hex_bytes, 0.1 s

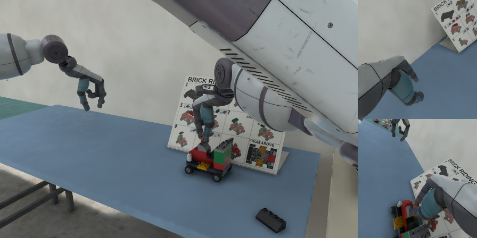R 76 326 810, -2 100 4, -36 -5 93, 0, tips 21 45 153, 24 75 154, 9 55 79. L -344 284 1049, -1 100 0, -64 -1 -77, 20, tips 21 -30 153, 23 -86 155, 9 -54 93. Base. Camera 447, 0 31 95, 100 1 0

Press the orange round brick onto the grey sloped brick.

800800800800800800FF2800800800800800800800800800800800800800800800D52800800800800800800800800800800800800
